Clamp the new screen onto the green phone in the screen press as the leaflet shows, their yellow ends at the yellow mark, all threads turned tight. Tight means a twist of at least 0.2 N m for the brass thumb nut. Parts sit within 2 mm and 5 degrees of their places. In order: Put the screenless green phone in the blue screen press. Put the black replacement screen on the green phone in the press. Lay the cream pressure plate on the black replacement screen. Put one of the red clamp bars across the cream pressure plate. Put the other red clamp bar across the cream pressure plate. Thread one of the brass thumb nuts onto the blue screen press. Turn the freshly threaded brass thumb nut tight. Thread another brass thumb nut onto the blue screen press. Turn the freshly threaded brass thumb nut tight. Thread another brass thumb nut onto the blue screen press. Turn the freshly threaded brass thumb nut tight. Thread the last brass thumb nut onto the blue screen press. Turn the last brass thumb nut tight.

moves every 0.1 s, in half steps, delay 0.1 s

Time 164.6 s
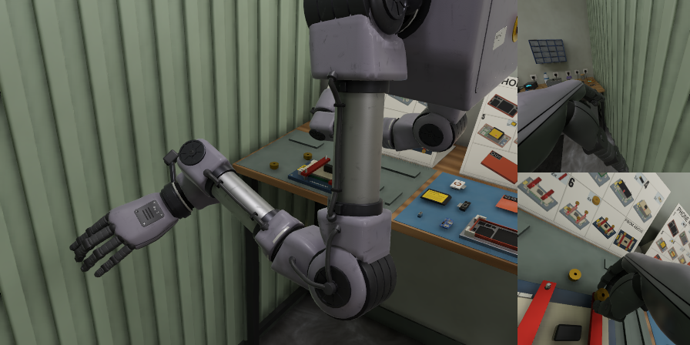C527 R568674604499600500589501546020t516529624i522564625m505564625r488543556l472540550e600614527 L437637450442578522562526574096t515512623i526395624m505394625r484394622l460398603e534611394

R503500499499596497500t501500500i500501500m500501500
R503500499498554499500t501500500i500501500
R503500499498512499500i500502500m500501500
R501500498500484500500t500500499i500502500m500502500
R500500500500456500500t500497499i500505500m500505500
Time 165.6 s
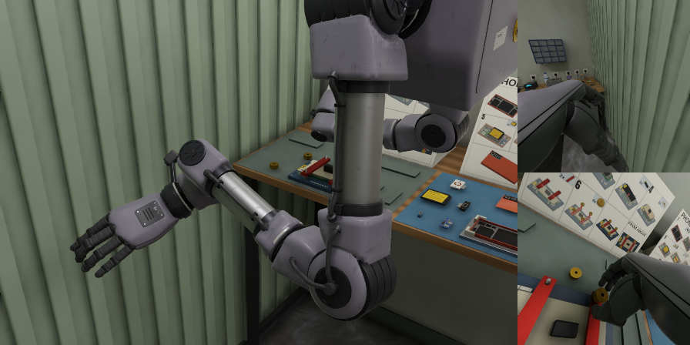C527 R569675603501600499574500567035t516522624i523571625m505571625r488541561l473538556e601615527 L437637450442579522563526574096t515512623i526395624m505394625r484394622l460398603e534611394

R500498500502384501500r500499504l500500502
R500500500501384503500l500500501
R500498500501382503500l500500501
R502496501501386503500
R500496500501388503500
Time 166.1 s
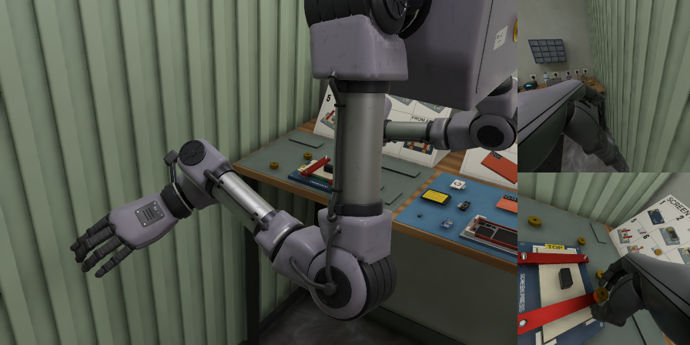C527 R569675603502600499479501598035t516521624i523572625m505571625r489540566l473538559e627611521 L437637450442579522563526574096t515512623i526395624m505394625r484394622l460398603e534611394

R500498500498392504500
R499498502498398504500
R499496502498402504500
R499496502499404502500
R499496502499402502500
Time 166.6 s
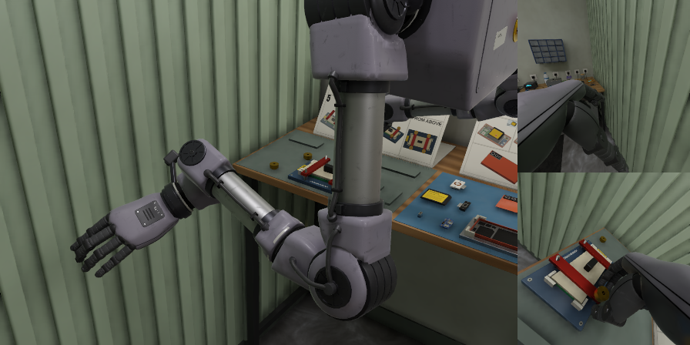C527 R569675603501600500413501549035t516521624i523572625m505571625r489540566l473538559e644599538 L437637450442579522563526574096t515512623i526395624m505394625r484394622l460398603e534611394

R497496501499400502500
R497496501497394503500
R497496501497390503500
R497496501497388501500
R497496501497386501500
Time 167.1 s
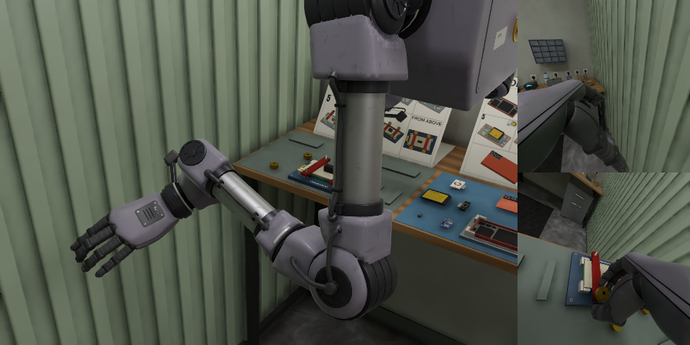C527 R569675603500600501414501450035t516521624i523572625m505571625r489540566l473538559e634595556 L437637450442578522562526574096t515512623i526395624m505394625r484394622l460398603e534611394

R496498500498386499500t499502500i500498500m500498500
R496498500498384499500t499505500i500496500m500496500
R496498498499406497500t500508500i500496500
R496496498499450497500t500503500i500496500m500496500
R501498498499484497500t500502500i500496500m500496500
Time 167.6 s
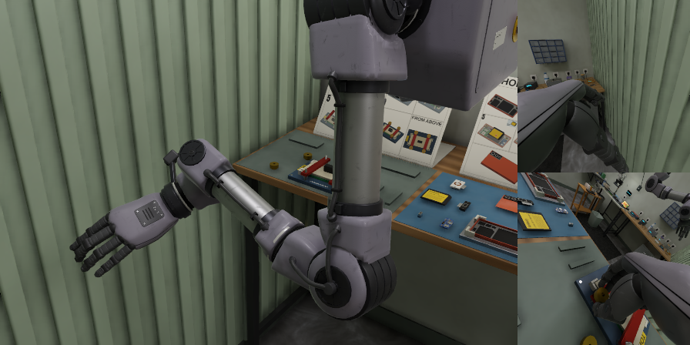C527 R569674603499600500487500401026t515527624i522568625m505568625r489540566l473538559e604600562 L437637450442578522562526574096t515512623i526395624m505394625r484394622l460398603e534611394

Rt500497500i500496500m500496500
Rt500503500i500499500m500499500
R500500500501506498500t501509498i500497499m500497498r500500498l500500498
R499500502500520500500m500498499r500500497
R502500501500546500500m500497499l500500497
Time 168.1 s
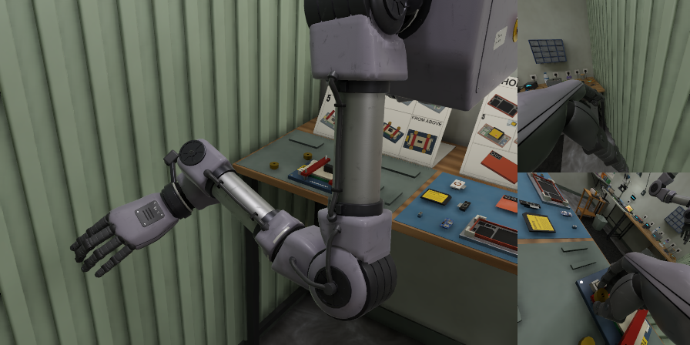C527 R569674603500600500487500401021t515528624i522564625m505564624r489540565l473538558e602600561 L437637450442578522562526574096t515512623i526395624m505394625r484394622l460398603e534611394

R502500501500580500500t501509498i500496499m500496499r500500497
R502500501500604500500t501511497i500494498m500495498r500500497l500500498
R500500500500614500500t502513497i499493498m500494498l500500498
R500500500501616503500t502514496i499492498m500493497r500500497l500500498
R502500501501612503500t502516495i499491497m500492497l500500498
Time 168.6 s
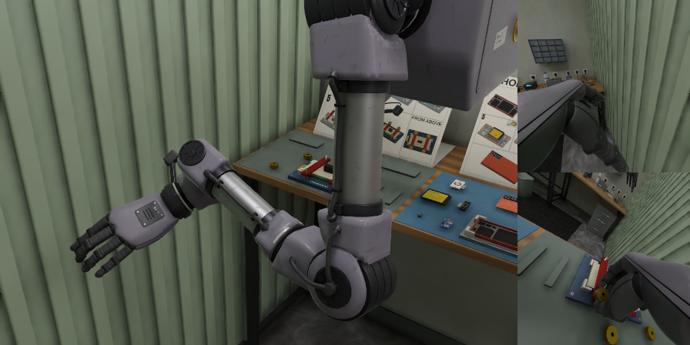C527 R569674603502600500419501441019t515530623i522565625m505564624r489540560l473538555e624597559 L437637450442579522563526574096t515512623i526395624m505394625r484394622l460398603e534611394

R502500501502612501500r500501497l500501498
R502502501502608501500l500501498
R500500500504602502500l500501498
R500500500504596502500r500501499
R500500500504596502500
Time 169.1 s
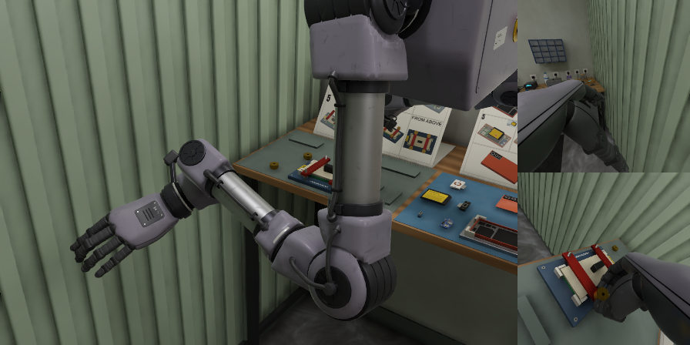C527 R569674603501600499406502533019t515531623i522565625m505564624r488541557l473539552e644596545 L437637450442579522563526574096t515512623i526395624m505394625r484394622l460398603e534611394

R501500503502598501500r500501499l500501499
R501500503503602499500
R499500502503610497500
R501500503503612497500
R501500503503614499500
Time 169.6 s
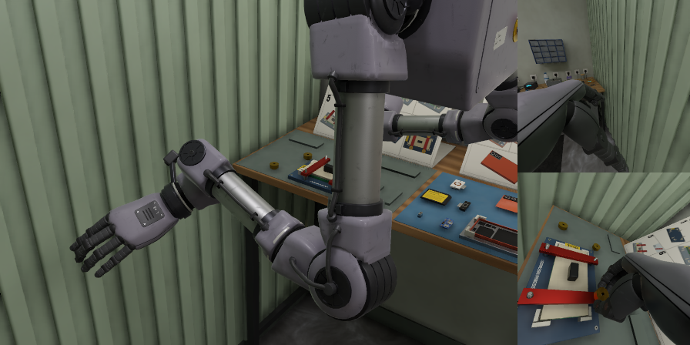C527 R569674603500600498461501592019t515530623i522565625m505564624r488542556l472540551e635607525 L437637450442578522562526574096t515512623i526395624m505394625r484394622l460398603e534611394

R501500503503614499500
R501500503501616498500
R502500501499614497500
R504500502499612497500
R504500502499612497500i499492498m500494498r500501500
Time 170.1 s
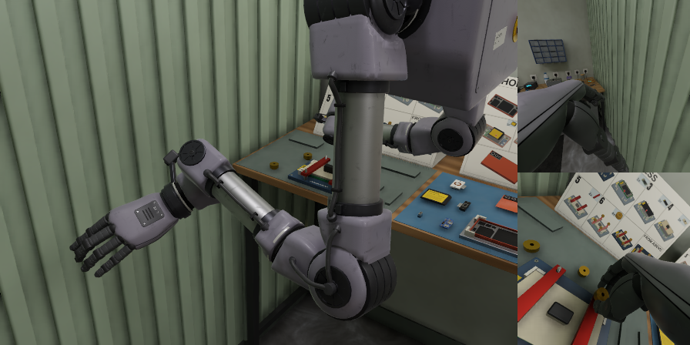C527 R568674603499600500560501580019t515530623i522564624m505563624r488542556l472540551e608615523 L437637450442578522562526574096t515512623i526395624m505394625r484394622l460398603e534611394

R502500501499612497500t500508498i500497499m500497499
R502500501499614497500t500501500i500501500m500501500r500499500
R503500499499584497500t500499500r500499500
R503498499499540497500i500501500m500501500
R503500499498500499500t501500500i500501500
